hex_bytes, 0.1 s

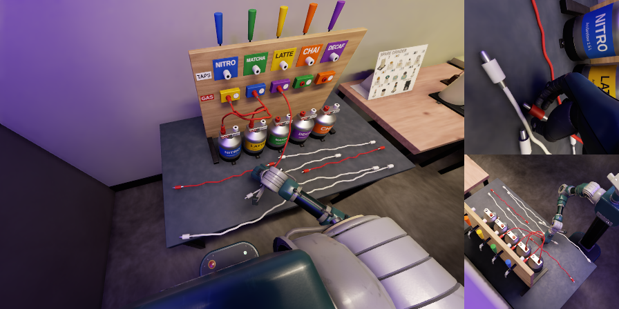R 152 698 315, 44 89 13, -66 23 71, 20, tips 15 30 123, 23 64 125, 6 65 125, -10 40 66, -21 39 60. Base. Head -16 56. Camera 720, 0 83 56, 100 0 0

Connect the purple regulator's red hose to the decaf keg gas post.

7FF80B806800800800D9480D8667F07F37C27F18007D07F18008008007F38007F2800800800800800
